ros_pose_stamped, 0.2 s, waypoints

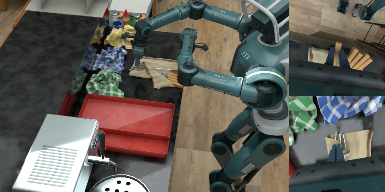R 609 -114 56, 13 0 -99, 0 -100 0, 2. L 367 -143 21, 1 0 -100, 0 100 0, 16. Base. Camera 341 1548 1359, 10 -73 -67, -99 -15 1
right_pose: {position: {x: 0.6087, y: -0.1144, z: 0.0563}, orientation: {x: -0.998, y: 0.001, z: -0.064, w: 0.001}}
right_gripper: {position: 0.0020}
left_pose: {position: {x: 0.3675, y: -0.1428, z: 0.0212}, orientation: {x: -0.002, y: 1.000, z: 0.002, w: 0.003}}
left_gripper: {position: 0.0160}
base: {forward: 0.0000, left: 0.0000, turn_left: 0.000}

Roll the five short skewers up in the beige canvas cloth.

right_pose: {position: {x: 0.6084, y: -0.1120, z: 0.0580}, orientation: {x: -0.998, y: 0.000, z: -0.067, w: 0.000}}
right_gripper: {position: 0.0000}
left_pose: {position: {x: 0.3781, y: -0.1450, z: 0.0211}, orientation: {x: 0.007, y: 1.000, z: 0.002, w: 0.003}}
left_gripper: {position: 0.0085}
base: {forward: 0.0005, left: -0.0002, turn_left: 0.000}
